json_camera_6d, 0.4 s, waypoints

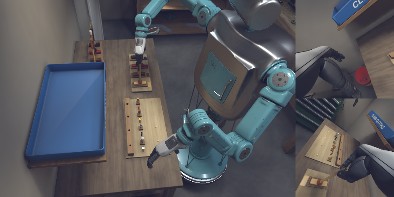R -42 -212 1313, -3 63 77, -24 75 -62, 0, tips 15 34 124, 16 53 126, 6 45 63. L 60 223 871, -4 63 77, 90 -31 30, 96, tips 15 12 123, 21 -106 124, 4 -106 125. Base. Camera 1104, 4 -63 -77
{"right": {"position": [-0.042, -0.212, 1.313], "rotation": [0.970, 0.208, -0.126, -0.240, 0.747, -0.620], "gripper": 0.000, "thumb": [0.015, 0.034, 0.124], "index": [0.016, 0.053, 0.126], "middle": [0.006, 0.045, 0.063]}, "left": {"position": [0.060, 0.223, 0.871], "rotation": [-0.425, -0.709, 0.563, 0.905, -0.308, 0.295], "gripper": 0.096, "thumb": [0.015, 0.012, 0.123], "index": [0.021, -0.106, 0.124], "middle": [0.004, -0.106, 0.125]}, "base": [0.000, 0.000, 0.000]}

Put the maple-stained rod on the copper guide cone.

{"right": {"position": [-0.043, -0.213, 1.321], "rotation": [0.970, 0.201, -0.134, -0.239, 0.731, -0.639], "gripper": 0.000, "thumb": [0.017, 0.047, 0.120], "index": [0.018, 0.040, 0.121], "middle": [0.006, 0.045, 0.063]}, "left": {"position": [0.060, 0.223, 0.871], "rotation": [-0.425, -0.709, 0.563, 0.904, -0.308, 0.295], "gripper": 0.096, "thumb": [0.015, 0.012, 0.123], "index": [0.021, -0.106, 0.124], "middle": [0.004, -0.106, 0.125]}, "base": [0.000, 0.000, 0.000]}
